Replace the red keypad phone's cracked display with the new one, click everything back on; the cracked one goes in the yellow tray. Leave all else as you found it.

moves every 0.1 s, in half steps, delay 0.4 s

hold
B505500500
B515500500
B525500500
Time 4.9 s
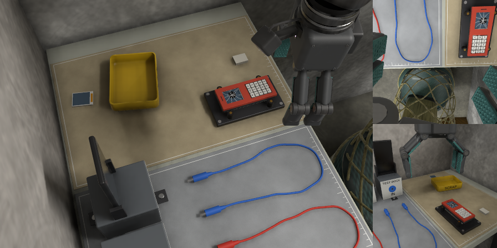C560 R540617332500600501500499600112e583459381

B526500500
B516500500
hold
R512492499
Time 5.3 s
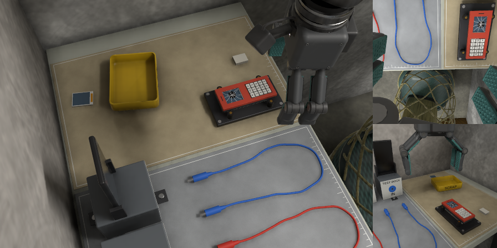C560 R535616332500600501500499600112e577458381

hold
hold
hold
hold
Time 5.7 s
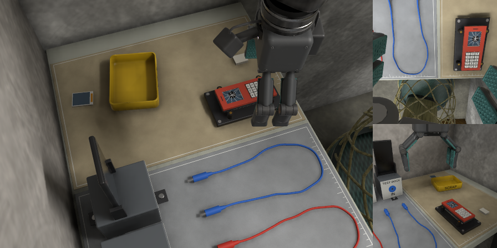C560 R531616332500600501500499600112e573459381

hold
hold
hold
hold
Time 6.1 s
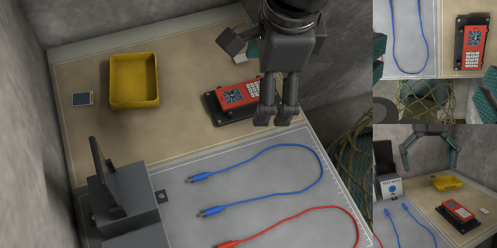C560 R530617332501600501500499600112e573459381

R502502504500498500500
R503516518500494500500e494506500
R504542540498486500500e488514501
R507564562498478500500e480524501
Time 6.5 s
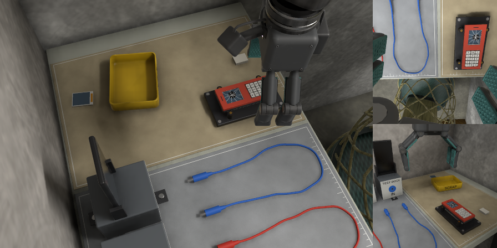C560 R530617332501600501500499600112e573459381

R510574580500474500500e476530503
R515572587500472500500e476530503
R518564583500474502500e478528501
R516550567500478502500e484522499
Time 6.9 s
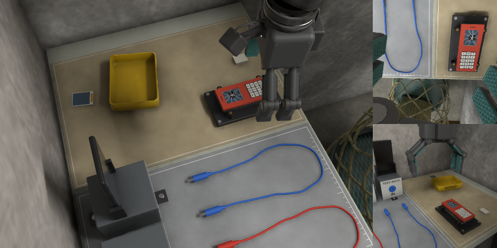C560 R531625339501600500490500600112e570462382

R512532543500486502500
R505514520
hold
R502498500502500500500
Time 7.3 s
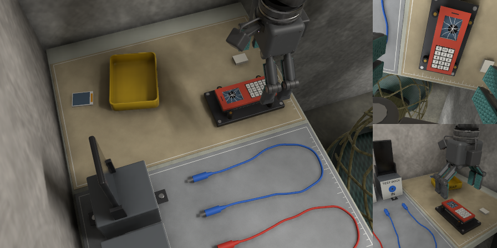C560 R535639357500600499471501596112e565468383

hold
hold
hold
R488504495500500500474
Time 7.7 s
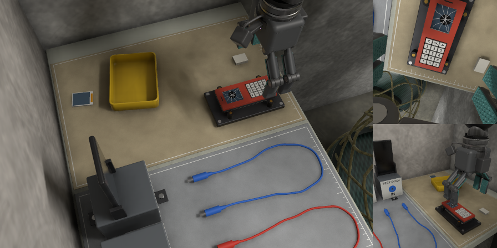C560 R535641359500600500469500595112e565469383

R477510489500500500460
R473530487500500500460
R477548489500500500472
R484552493
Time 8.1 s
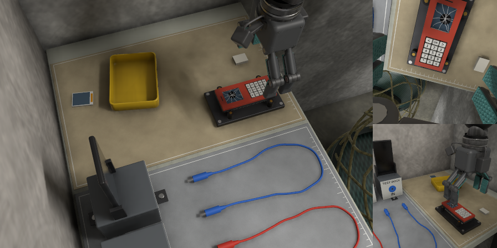C560 R535641359500600500469500595110e564469382

R492544496
R500530500
R500518500
R500508500
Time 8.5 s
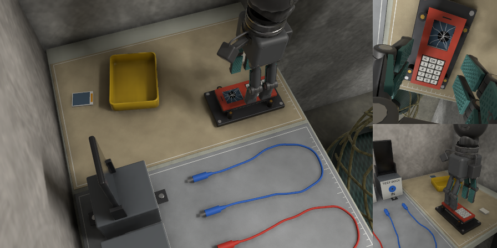C560 R530649357500600500469500595064e559478380

hold
hold
hold
hold
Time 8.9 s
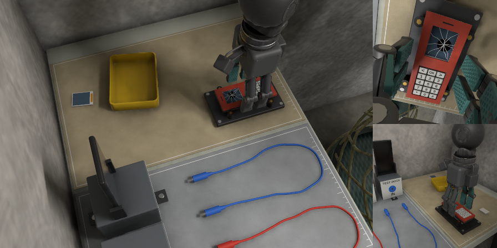C560 R529654357500600500469500595064e558482379

R500500500500500500478
hold
hold
hold
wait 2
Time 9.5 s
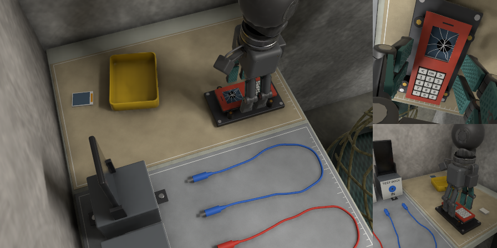C560 R529654357500600500469500595061e558482379

hold
R500500500500500500490
hold
hold
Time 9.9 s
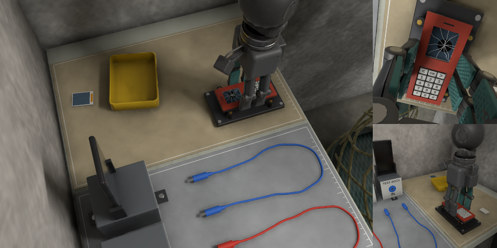C560 R529654357500600500469500595049e558482379

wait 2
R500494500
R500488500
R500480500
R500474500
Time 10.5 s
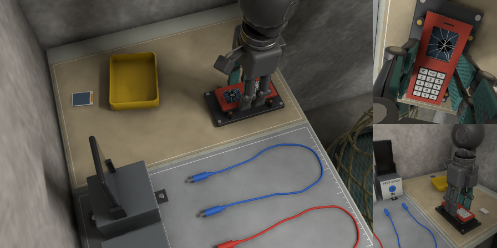C560 R529654357500600500469500595049e558482379

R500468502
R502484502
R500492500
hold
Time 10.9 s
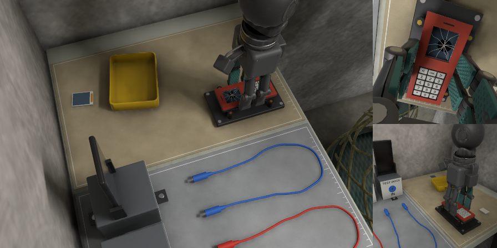C560 R529651357500600500469500595049e559479380

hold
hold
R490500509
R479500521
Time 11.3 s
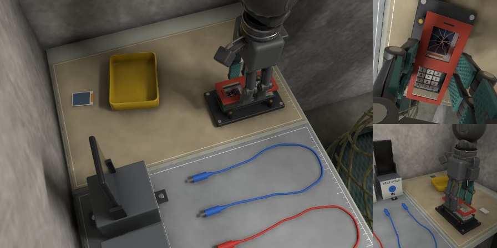C560 R529649357500600500469500595050e560477381

R460500538
R445500553
R435506561
R433514560
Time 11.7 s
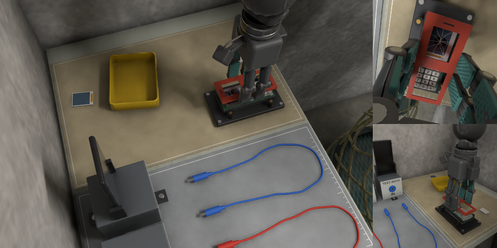C560 R527649359500600500469500595049e559478383

R443530553
R456544542
R473548525
R489540511
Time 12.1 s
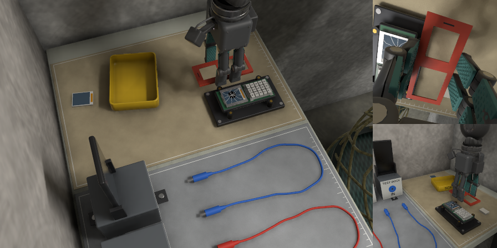C560 R514650371501600499469501595049e554482397

R498528502
R500516500
R500508500
hold
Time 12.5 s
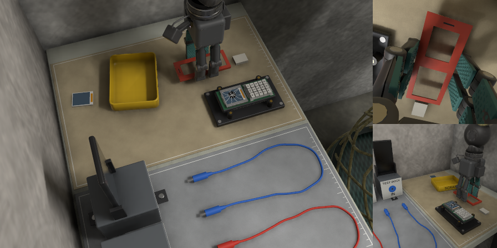C560 R508660377501600500469501595049e549492402

hold
R500504500500500500512
hold
hold
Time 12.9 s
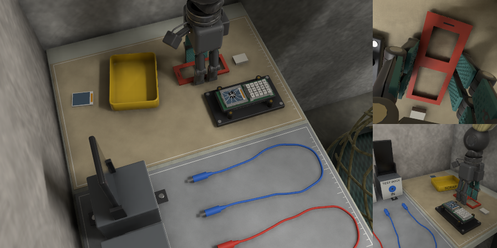C560 R508662377500600500469500595049e548494401

hold
R502492498
R500478498
R500458498
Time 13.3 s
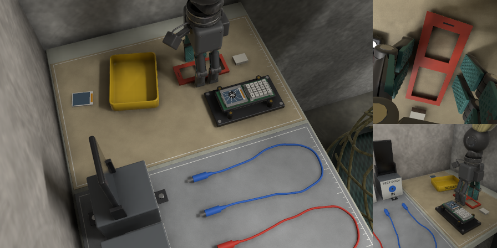C560 R508662377500600500469500595061e548494401

R504440498
R511444485e520454505
R524466465
R539486444500500500484
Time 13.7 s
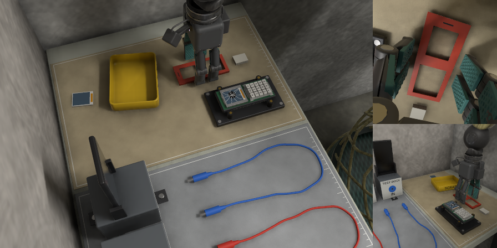C560 R508658377500600500469500595061e550490402

R550496425
R556500421
R550502429
R535508450
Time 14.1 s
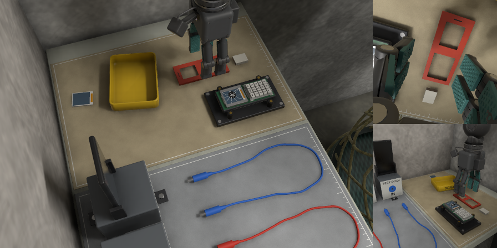C560 R512649370500600500469500595058e554482397

R519520475500500498500
R507524490
R502520498
R500512500
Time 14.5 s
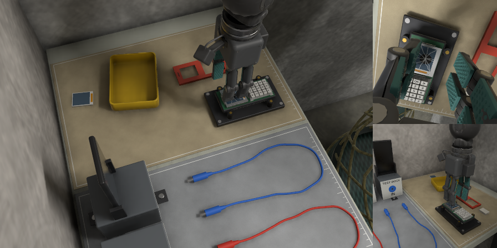C560 R523650356499600500469499595045e558480382

R500506500
hold
hold
R500502500498500500487
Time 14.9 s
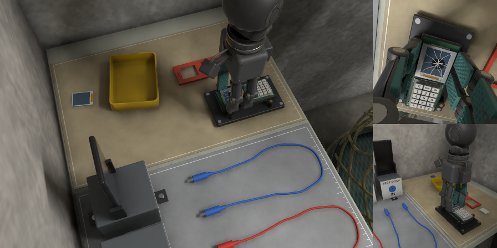C560 R524654355500600500469500595045e556484380

hold
hold
hold
hold
hold
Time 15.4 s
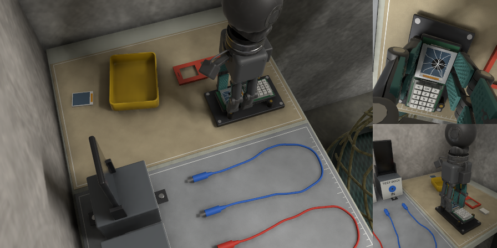C560 R523654355500600500469500595042e556484380

R500498500
R500492500
R500484500
R500476500
R502476500
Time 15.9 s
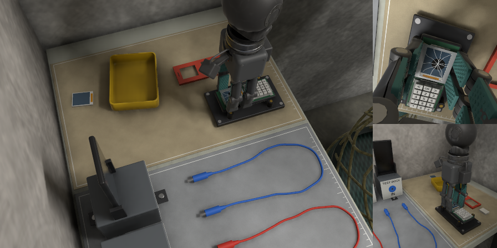C560 R523654355500600500469500595041e556484380

R500484500
hold
hold
hold
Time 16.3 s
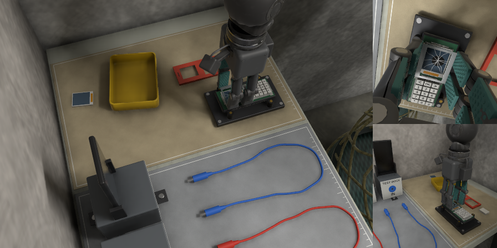C560 R524650355500600500469500595041e558481381

hold
R486498495
R467498490
R441502481
R421506476
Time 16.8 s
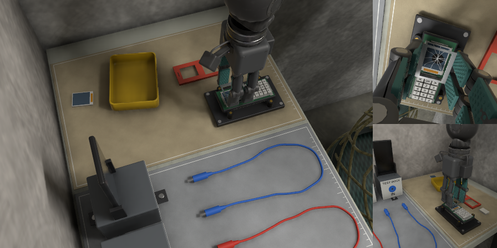C560 R523649355500600500469500595041e558480382

R419522474e472554507
R433540479e472562501
R459550488e478558493
R482548495e484548491
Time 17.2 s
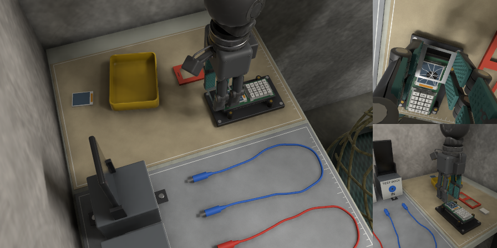C560 R512650351501600500469500595041e555485384

R496534498e491530490
R500520500e496516492
Re498508496
hold
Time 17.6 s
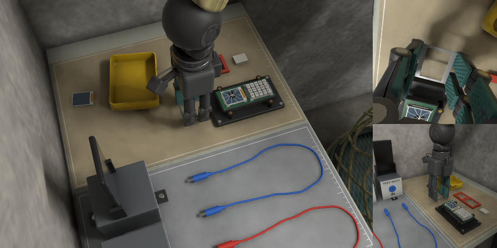C560 R502659348501600500469501595041e549497384

hold
hold
R500504498500500500512
hold
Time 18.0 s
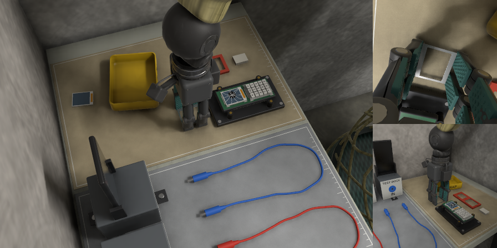C560 R502662348500600500469500595041e549499383

hold
hold
R500500500
R500488500
R502472502
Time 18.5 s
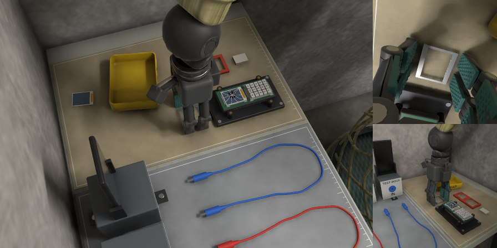C560 R502662348501600501469500595053e549500382

R508446504
R520432505500500500489
R537438510
R553460515e523446511
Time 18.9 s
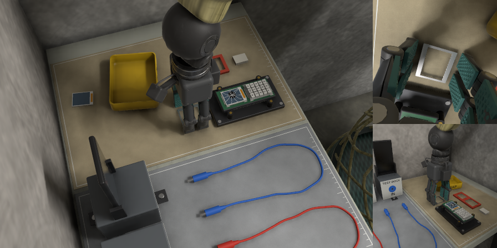C560 R502659348500600500469500595053e550497383

R561488519
R561512519
R545528514
R522532507
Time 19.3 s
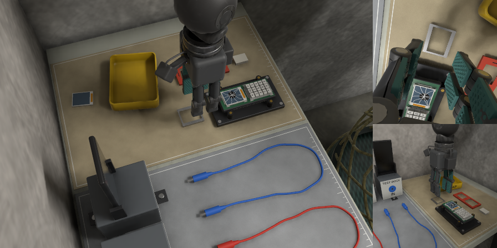C560 R509647350500600500469500595042e555484385

R508528502
R504520500
R500508500
hold
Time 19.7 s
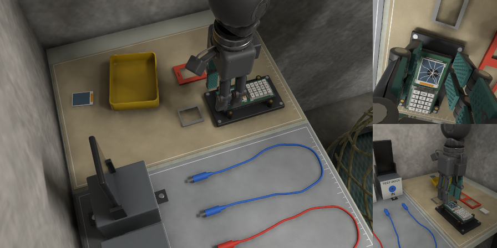C560 R518652353500600500469500595042e556483382

hold
R500500500500500500487
hold
hold
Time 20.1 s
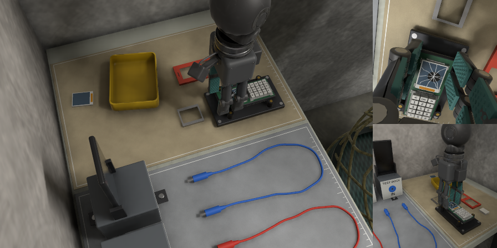C560 R519654353500600500469500595042e555485381

hold
R500502500
R500502500498500500494
hold
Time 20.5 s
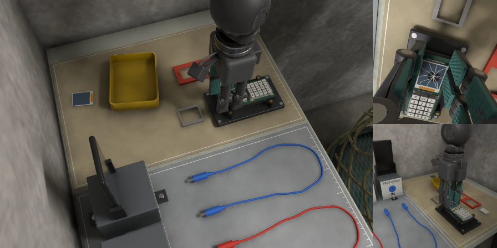C560 R519654353501600501469500595033e555485381

hold
R498486500
R492472502
R474466509
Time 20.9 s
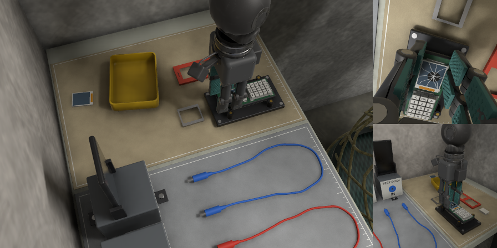C560 R519654353501600500469500595033e555485382

R453472514
R425484522500500500500
R407496529
R401502531
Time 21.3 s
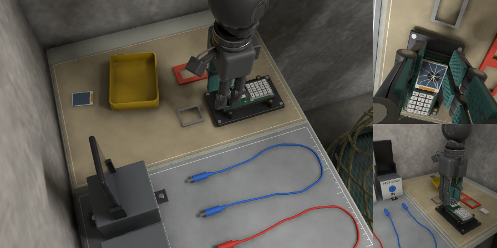C560 R516649354500600500469500595033e556482385

R401500531
R401498531e476546539
R403500529e478550537
R411502527e479550529
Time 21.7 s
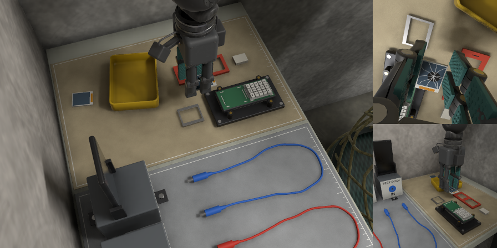C560 R498647359501600500469501595033e551488395

R425506524e483546519
R451510515e488536509
R476514505e492526502
R492508500e496512498
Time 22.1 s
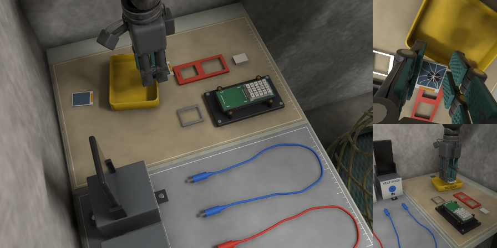C560 R478648366501600500469501595033e546499403

R498502500e498504498
Re500500498
hold
R502502498
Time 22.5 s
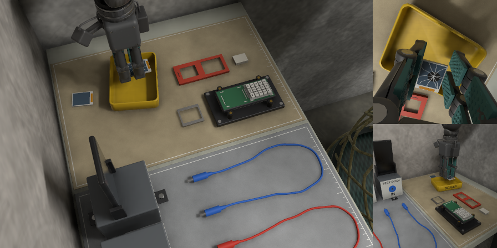C560 R470650368501600500469500595033e544505405

R502516498
R500530500
R500542500
R500542500
R502534500
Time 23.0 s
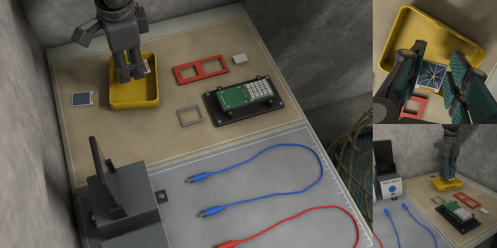C560 R470651368500600500469500595033e544506404

R500518500
R500508500
hold
R500502500
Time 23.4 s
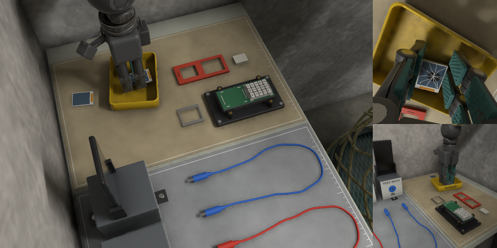C560 R470660368501600500469501595033e542512403

hold
R500502500500500502512
hold
R500502500500500500500
hold
R502498500
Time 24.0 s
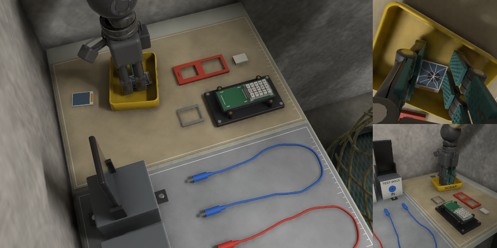C560 R470661368500600500469500595033e542513403

R502486500
R500470500
R498450498e509464512
R496438496500500500503e511458511
